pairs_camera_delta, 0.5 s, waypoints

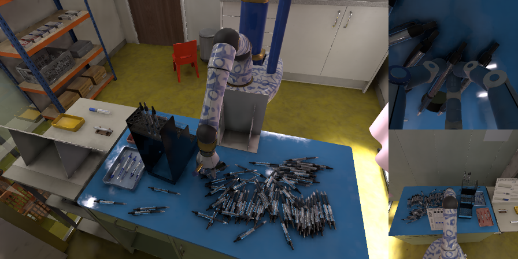R 60 186 972, 6 68 73, -45 -63 63, 6, tips 0 -17 147, 7 4 147, -6 4 146. Base. Camera 858, -7 -68 -73

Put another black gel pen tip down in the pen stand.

position x=-2 y=-29 z=-30 rotation rx=+0.1 ry=+0.0 rz=-0.1 grip=-6 thumb thumb_x=+0 thumb_y=+6 thumb_z=-2 index index_x=-7 index_y=-5 index_z=-4 middle middle_x=+6 middle_y=-5 middle_z=-4 | base forward=+0 left=+0 turn_left=+0.0
